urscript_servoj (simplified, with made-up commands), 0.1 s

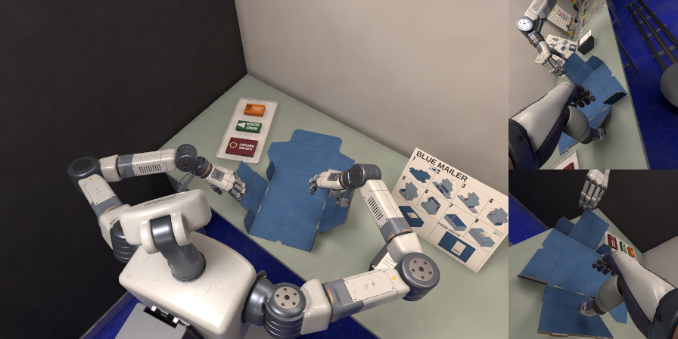R joints 71 49 -76 93 107 -62 -49, 538 -149 155, 0 6 -100, 10 99 6, 81, tips 15 -1 124, 21 95 126, 4 95 125, -12 95 122, -28 96 107. L joints 67 68 -78 125 93 -50 -36, 418 169 155, 13 -2 -99, -10 99 -3, 61, tips 15 -10 124, 21 -87 125, 4 -87 125, -12 -87 121, -27 -88 110. Torso joints 740. Base. Camera -146 -382 1352, 47 35 -81, 45 -89 -12
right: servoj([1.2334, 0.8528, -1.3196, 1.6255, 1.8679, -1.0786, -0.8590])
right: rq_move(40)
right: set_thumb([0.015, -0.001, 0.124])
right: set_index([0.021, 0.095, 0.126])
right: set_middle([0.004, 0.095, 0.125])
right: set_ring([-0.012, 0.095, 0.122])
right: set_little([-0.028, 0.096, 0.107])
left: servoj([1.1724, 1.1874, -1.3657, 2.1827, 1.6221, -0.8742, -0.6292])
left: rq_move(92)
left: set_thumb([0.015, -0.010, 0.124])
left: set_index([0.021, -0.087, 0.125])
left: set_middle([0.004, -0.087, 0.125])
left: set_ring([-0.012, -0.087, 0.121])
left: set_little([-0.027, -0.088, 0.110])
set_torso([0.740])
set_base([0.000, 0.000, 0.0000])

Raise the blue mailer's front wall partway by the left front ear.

right: servoj([1.2657, 0.7683, -1.3931, 1.7029, 1.6532, -0.9638, -0.4984])
right: rq_move(51)
right: set_thumb([0.015, 0.001, 0.124])
right: set_index([0.021, 0.094, 0.126])
right: set_middle([0.004, 0.094, 0.125])
right: set_ring([-0.012, 0.094, 0.122])
right: set_little([-0.028, 0.095, 0.107])
left: servoj([1.1196, 1.1050, -1.4248, 2.3137, 1.2514, -0.8408, -0.3397])
left: rq_move(149)
left: set_thumb([0.015, -0.022, 0.124])
left: set_index([0.021, -0.075, 0.125])
left: set_middle([0.004, -0.075, 0.125])
left: set_ring([-0.012, -0.075, 0.121])
left: set_little([-0.028, -0.079, 0.110])
set_base([0.000, 0.000, 0.0002])
